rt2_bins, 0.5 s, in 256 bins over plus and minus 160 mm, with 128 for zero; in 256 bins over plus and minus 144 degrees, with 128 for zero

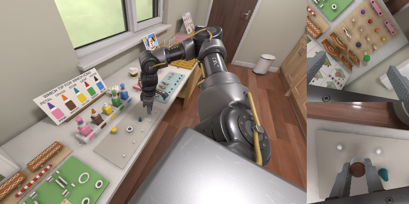R 423 -451 44, 0 0 -100, -49 87 0, 24. L 421 320 332, 0 0 -100, -72 69 1, 110. Base. Camera 101 -67 555, 45 -59 -67, -79 -61 0

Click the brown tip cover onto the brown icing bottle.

0 184 198 172 128 128 138 222 128 128 128 128 128 128 0 128 128 128
